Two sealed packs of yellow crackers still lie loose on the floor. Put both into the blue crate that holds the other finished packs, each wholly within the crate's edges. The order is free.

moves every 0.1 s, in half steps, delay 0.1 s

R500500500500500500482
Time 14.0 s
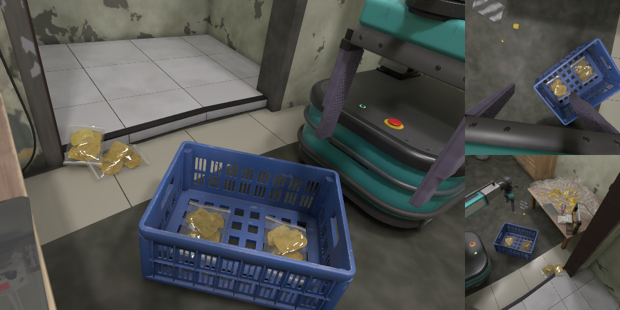C536 R549552326500600500444500583128e563484346

R480506517503494500500
R448518548503486500500
R425526567506482501500
R420526573507480502500
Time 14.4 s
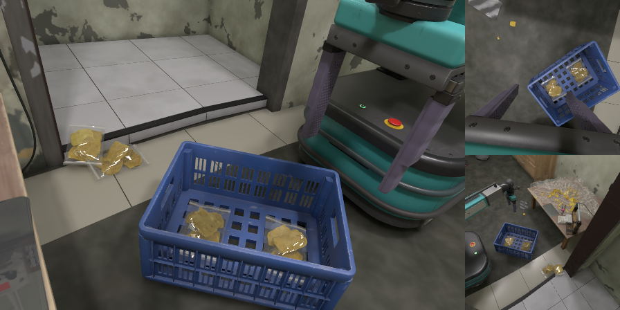C536 R542554333500600501438499579110e559485349

R421526572507478502500
R421526572507478502500
R419526572507480502500
R419526572507480502500
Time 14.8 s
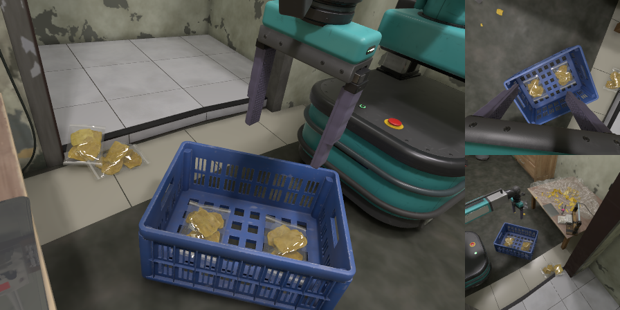C536 R525560348498600506427495568110e546490360

R420526571507480502500
R421526572508480501500
R420526573508480501500
R419526572507478502500
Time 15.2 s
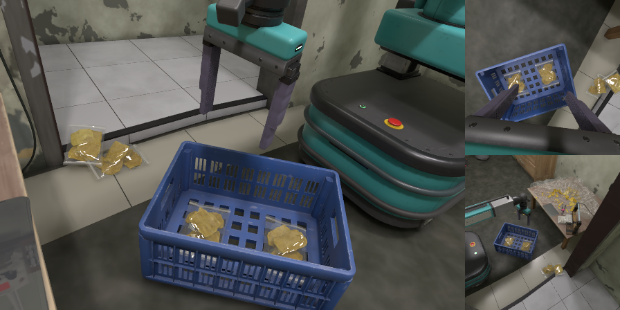C536 R508566363497599510418491556110e532495370

R420526571507478502500
R420526571507480502500
R420526571507480502500
R420526571507480502500
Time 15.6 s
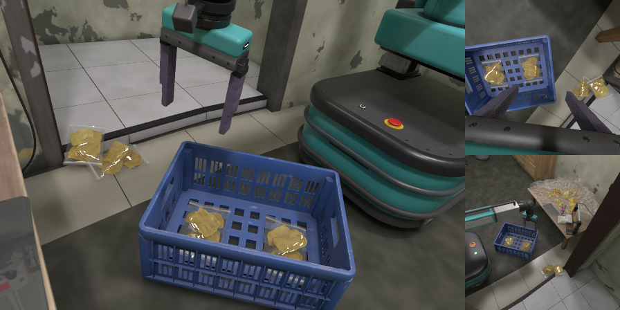C536 R491571378494599514410488542110e518500380

R420526571507480502500
R420524571507478502500
R420524571507478502500
R420526571507480502500
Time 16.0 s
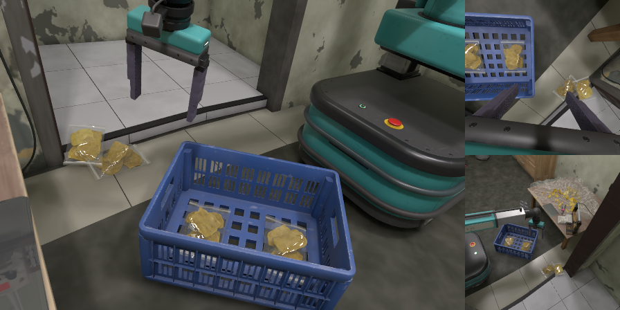C536 R474577393490598517405486527110e505506390

R419528572507480502500
R420526571507480502500
R420526571507480502500
R420526571507478502500
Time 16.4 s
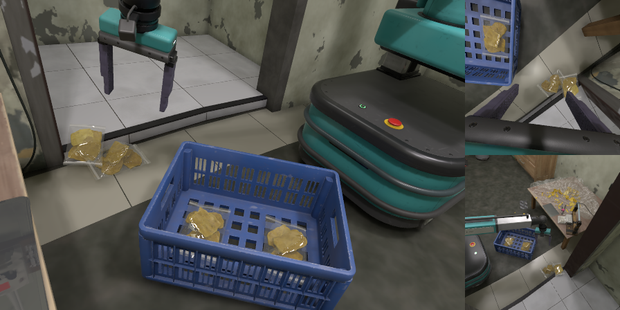C536 R457582408487597520402484512110e491511401

R419526572507478502500
R420524571507480502500
R420524571507480502500
R420526571507480502500
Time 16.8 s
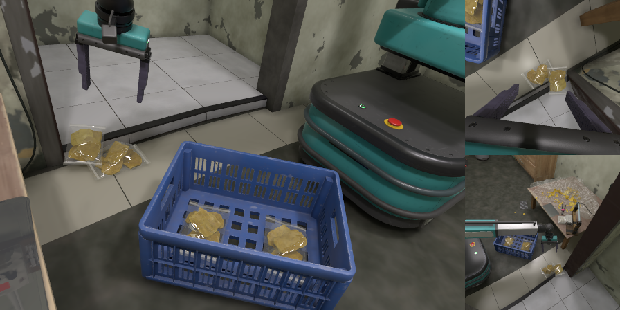C536 R440588423483596522402483495110e478517412

R421526568507480502500
R426524564505480504500
R434520558505482504500
R442518550504486502500
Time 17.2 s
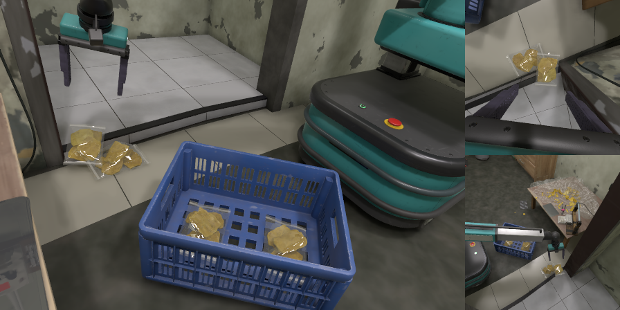C536 R424593437478595523404482480110e465523424

R460512534503490500500
hold
hold
R500500500501500502500
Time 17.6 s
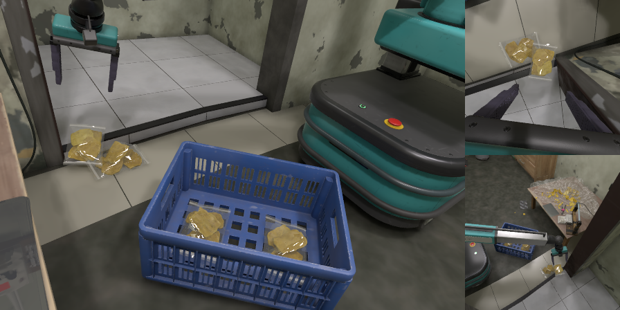C536 R417595443476594523405482474110e458525430

R500500500
hold
R500504500
R500516500e500516500
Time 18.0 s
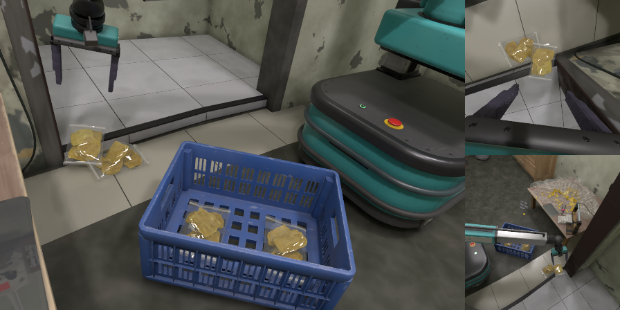C536 R417596443476594523405482474110e458526430

R500532500e500532500
R500546500e500546500
R500554500e500554500
R500552500e500552500
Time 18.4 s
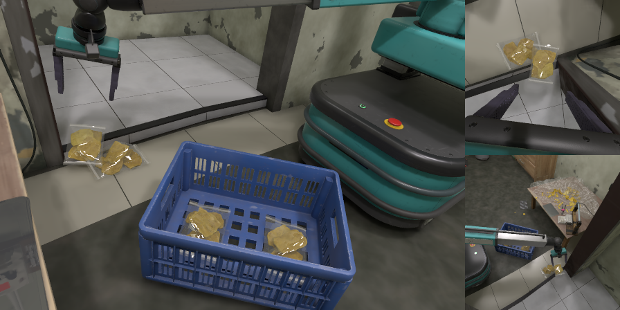C536 R417603443476594523405482474110e458532430

R500548500e498546501
R500542500e500542500
R500538500e500538500
R500538500e500538500
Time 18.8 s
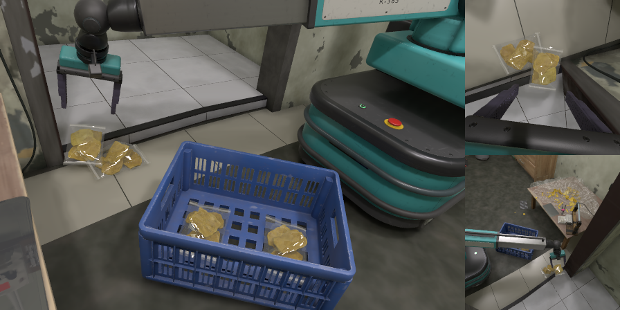C536 R417614443476594523405482474110e458542430

R500536500e500536500
R500534500e500534500
R500522500e500524500
hold
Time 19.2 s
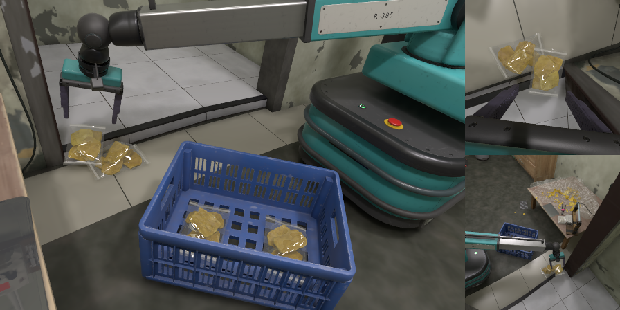C536 R417621443476594523405482474110e458550430

hold
hold
hold
hold
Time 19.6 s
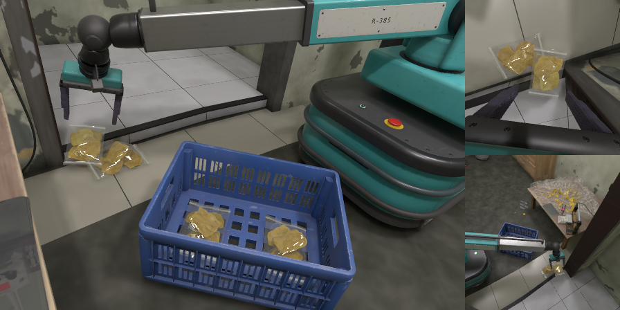C536 R417621443476594523405482474110e458551430

R488526507
R476552515503502500500
R473562517
R479552515501500502500
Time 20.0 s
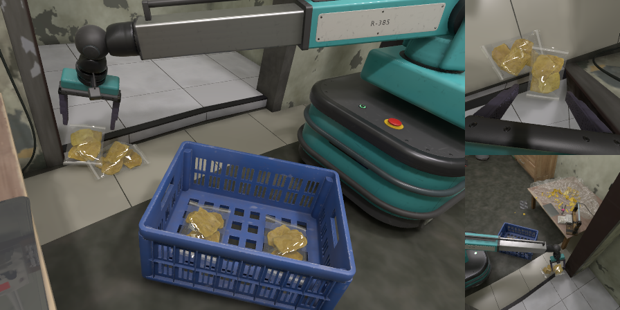C536 R414628445476594525405482475110e456556431

R487546512
R490540510501500502460
R490532507500500500460
R494524505500500500460
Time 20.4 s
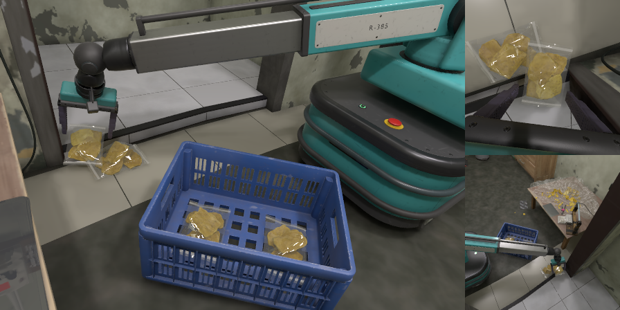C536 R411638447475594525405482474110e452565433

R497512502
R498504501500500500460
hold
R500498500
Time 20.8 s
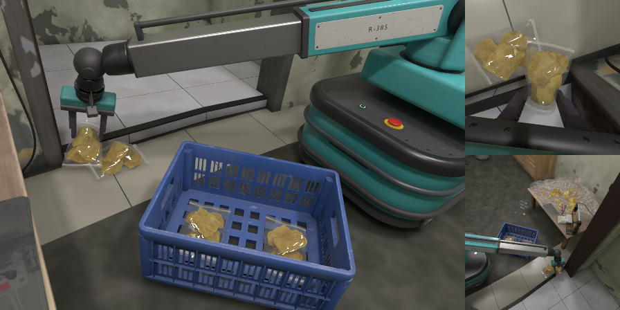C536 R410640448475594525405482474062e451568433

hold
hold
hold
R505484496
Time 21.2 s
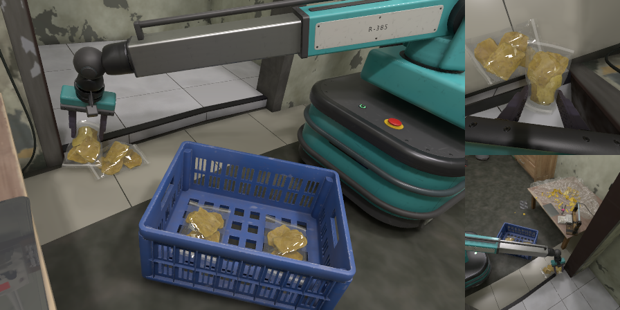C536 R410640448475594525405482474062e451568433

R509466491
R514448485
R519438481
R525422480
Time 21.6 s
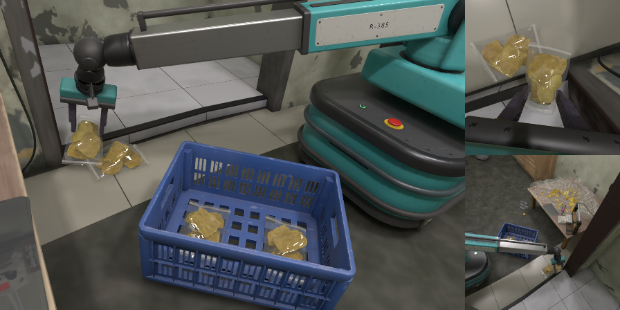C536 R412632446475594525405482474062e453563432

R528412477
R534408472497504500500
R540408471495506496500
R543408471495508496500
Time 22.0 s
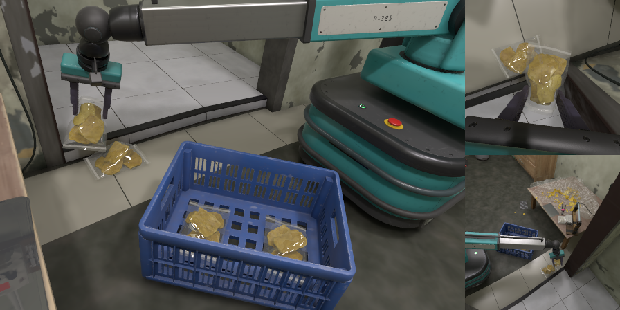C536 R419613440476594524405481476062e459547428

R543416471495508496500
R529448482
hold
R500500500499500498500
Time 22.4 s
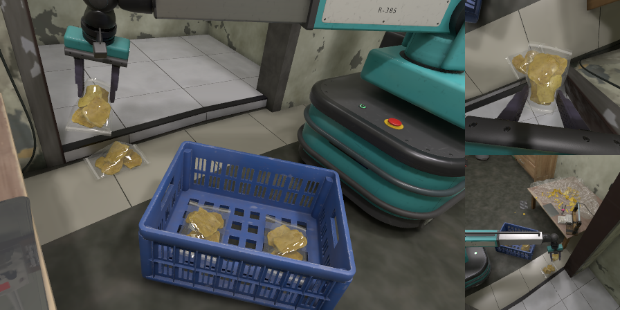C536 R426599436479595522403483481062e466531425

hold
hold
hold
R539490479497504500500
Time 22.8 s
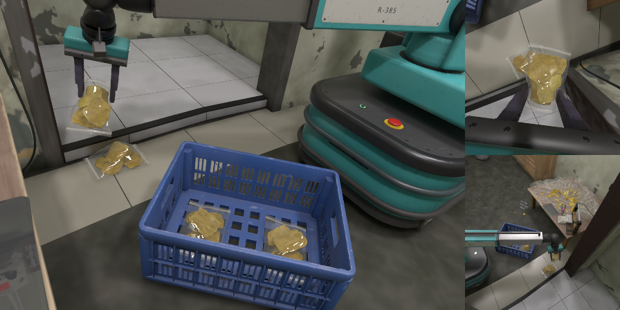C536 R426599436479595522403483481062e465531425

R578480458495508496500
R598476448494508495500
R598482448494508495500
R600488447492510496500
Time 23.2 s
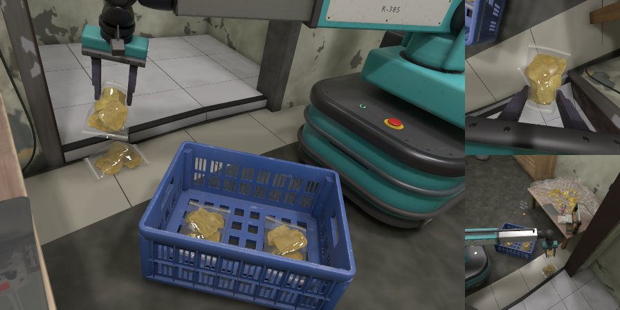C536 R442596428482596519402485486062e476528420

R599494445492510496500
R600498447492510493500
R600500447492510493500
R598500448491510494500
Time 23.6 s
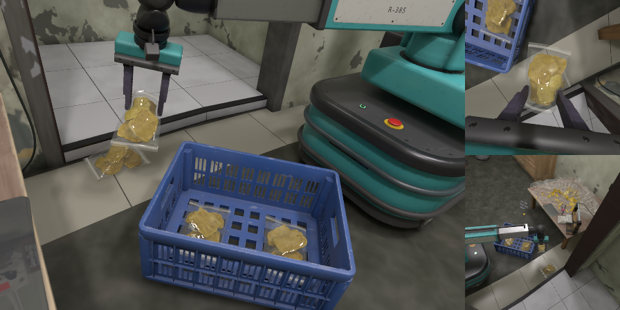C536 R463594416486598515401487494062e494525413

R598500448492508496500
R597500446494508495500
R599502445492510493500
R600500447492510493500
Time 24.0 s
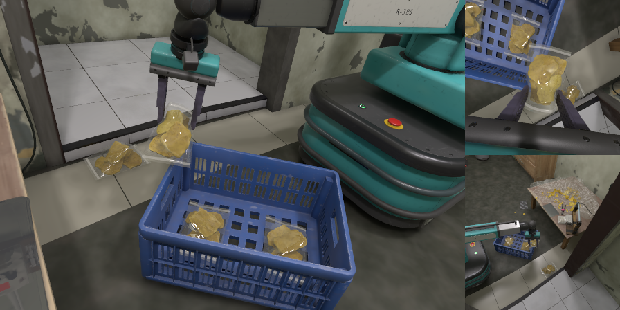C536 R484594405490599511401490501062e512525407

R600500447491508494500
R597500446492508496500
R598502448494510495500
R598510448492510493500
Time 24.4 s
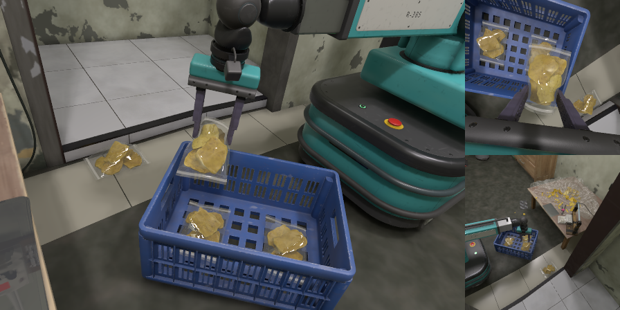C536 R505595394494600506401493508062e529524401

R594522449491510494500
R583546454491508494500
R569570462494506495500
R546590474
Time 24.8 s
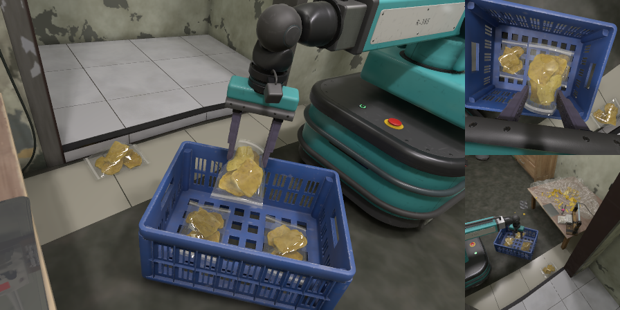C536 R524602384497600501401497515062e545528397

R527602486499502498500
R511608495
R503608498
R500602500
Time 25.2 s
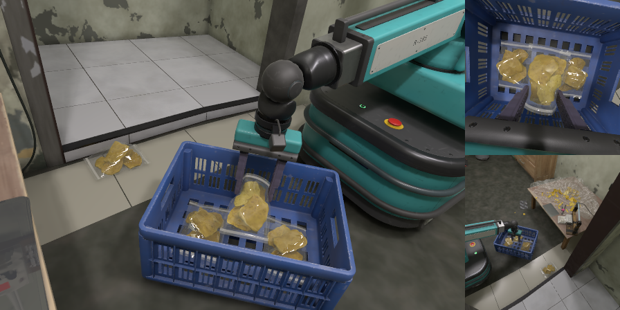C536 R529624381498600500401498517062e550545394

R498596501
R498584501
R500570500500500500540
R500554500500500500540
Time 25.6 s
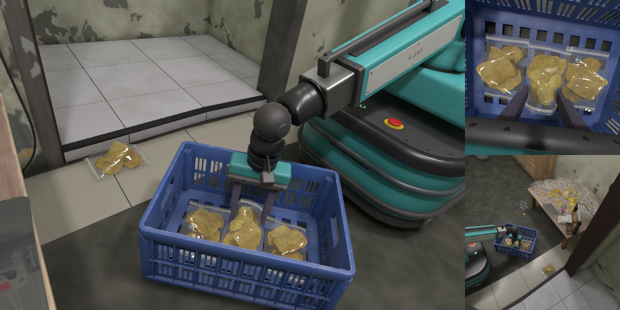C536 R529643381499600500401499517062e549563394

R500540500498500501540
R500522500500500500540
R500506500500500500540
R500500500500500500528
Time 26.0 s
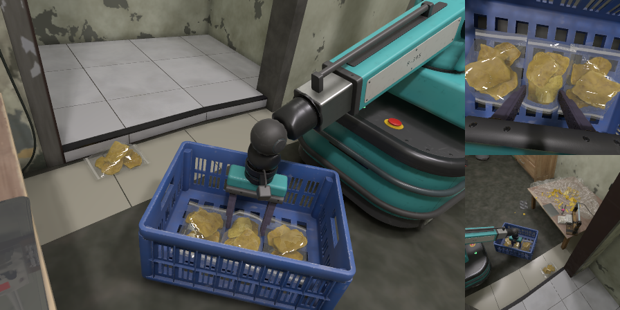C536 R529650381499600500401499517085e549570394

hold
hold
hold
R500476500
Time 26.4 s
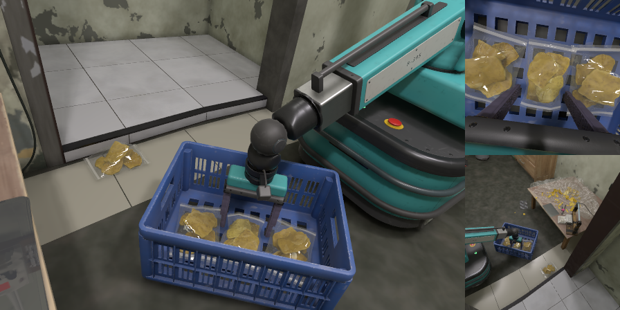C536 R529650381498600500401498517103e549570394

R500450500
R500426500
R500414500
R498400501
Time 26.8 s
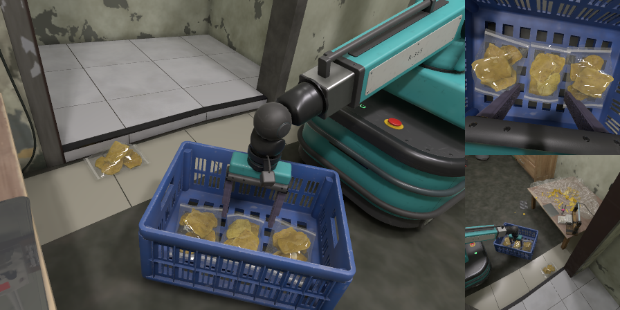C536 R529639381498600500401498517103e549563394

R495392504
R483390510
R467396519500502500522
R442416532500512500500
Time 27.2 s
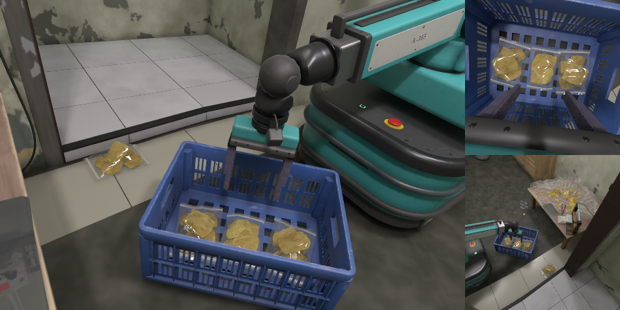C536 R526616383498600500401498517103e549544395

R423438544502522499500
R409464552502526499500
R401482555500526500500
R400494556500524500500
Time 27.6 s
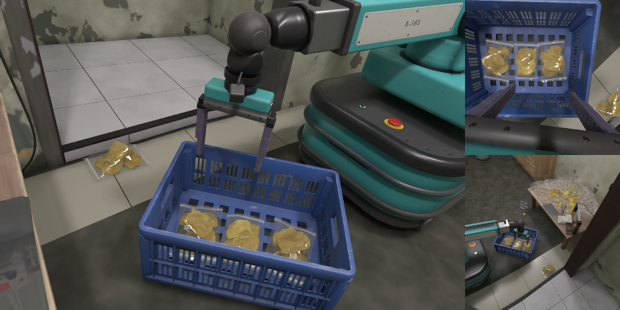C536 R510605392499600500405499531125e535533401

R400498556500524500500
R401500558500524500500
R401502558501524502500
R401504558501524502500
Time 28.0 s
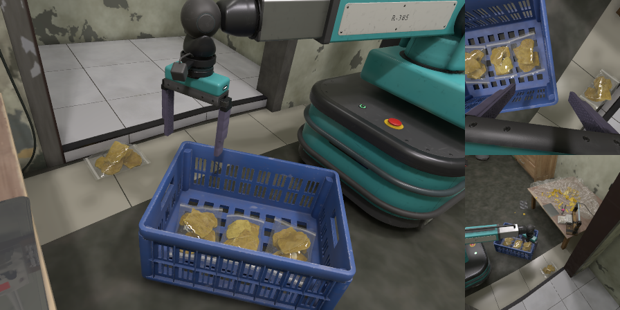C536 R489604404500600500412500548125e515532411

R401508558500524500500
R402516556500522500500
R404526555501522502500
R406534554501522502500
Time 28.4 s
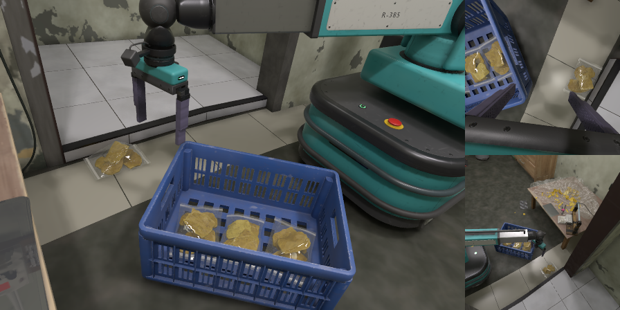C536 R468607416500600500421501562125e494534420

R407540553500522500500
R409546552500522500500
R414552548501520502500
R425562543501518502500
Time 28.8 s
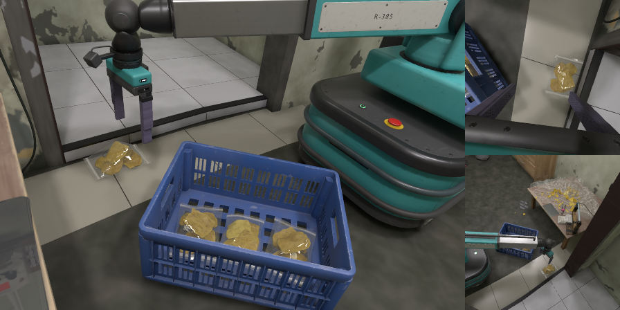C536 R448616427501600500433501574125e474542430

R441572538500514500500
R462574526500508500500
R479568515
R491542509
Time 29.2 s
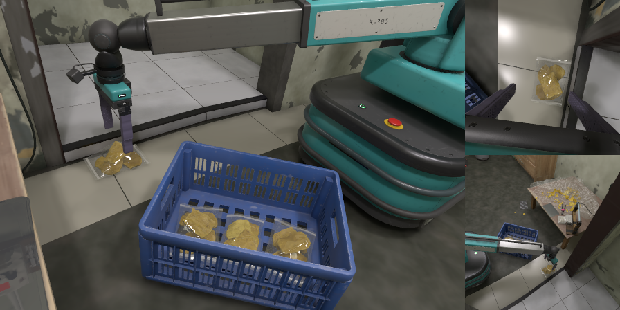C536 R437631434501600500439501579125e461554436

hold
hold
hold
hold
hold
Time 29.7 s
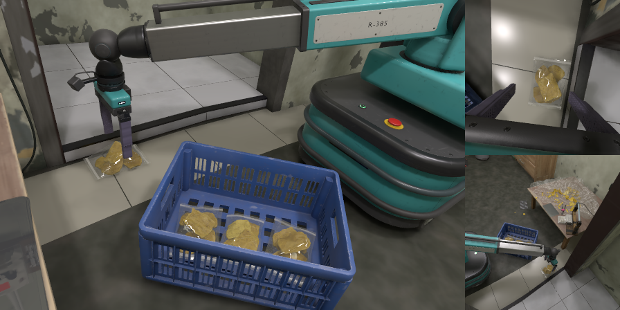C536 R437634435501600500439501579125e460559437

R498528501502500503503
R497556502506500505500
R498566504
R496556505
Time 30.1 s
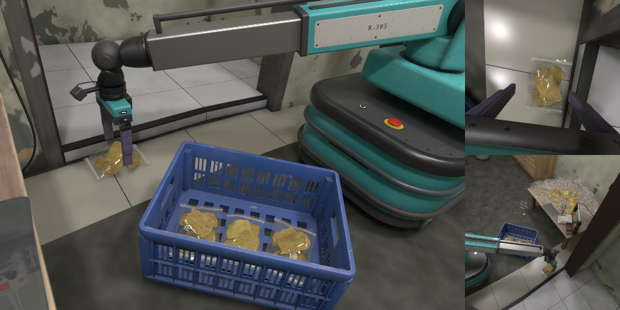C536 R436642435499600503439497579125e461564436

R495548506
R496542505500500500460
R498532504498500501460
R500522503498500501460
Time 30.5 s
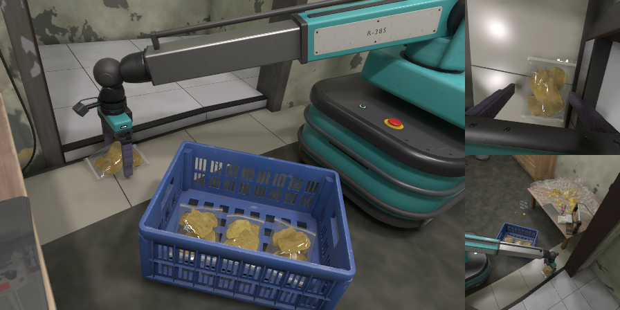C536 R435652436498600503439497579128e460574436

R501512502500502500460
R500506500500500500476
R499502498500500500500
hold
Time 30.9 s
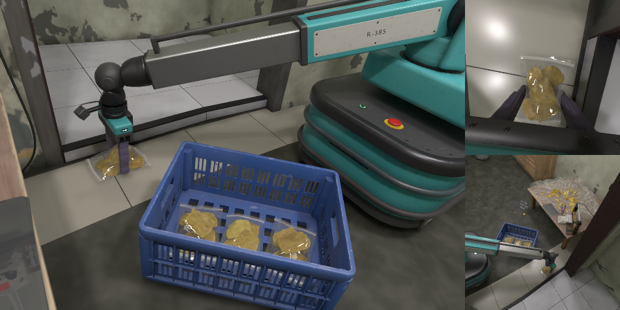C536 R435654436498600502439497579075e460577437

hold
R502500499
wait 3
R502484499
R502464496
